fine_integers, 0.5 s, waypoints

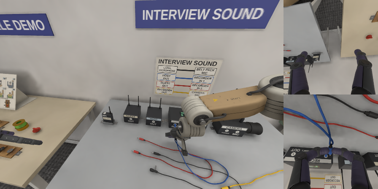R 460 -216 64, 47 -9 -88, 18 98 0, 5, tips 0 -11 130, 0 10 131. L 410 422 199, 47 -17 -87, 35 94 0, 126, tips 0 75 146, 0 -74 147. Base. Head -5 32. Camera 109 -6 561, 84 -7 -53, -9 -100 0
45966,-21629,6443,2388,26345,-636,469,0,-1146,13023,0,983,13108,41005,42206,19896,4615,25841,-1240,12610,0,7456,14601,0,-7409,14653,0,0,0,-867,5584

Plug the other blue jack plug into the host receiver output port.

52354,-11645,4443,3258,26301,-857,0,0,553,11725,0,-1616,11009,41022,42213,19903,4629,25854,-1233,12610,0,7458,14600,0,-7410,14652,58,13,8,-867,5583
